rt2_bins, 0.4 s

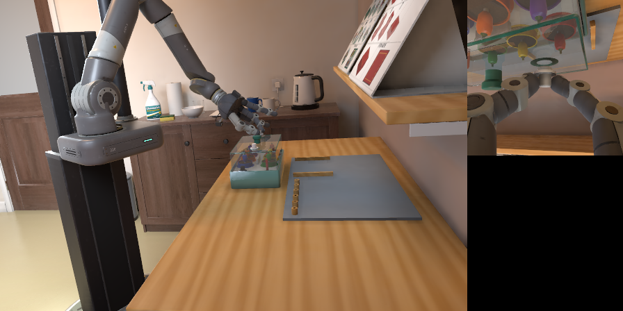R 317 458 153, 74 20 -64, -17 98 10, 11, tips 0 -19 176, 30 115 165, 0 16 178, -30 115 165. Base. Camera 1184 -564 422, -67 69 -26, 73 68 -9

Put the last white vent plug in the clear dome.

0 127 128 126 125 137 130 255 128 128 128 128 128 128 128 128 128 128 128 128 128 128 128
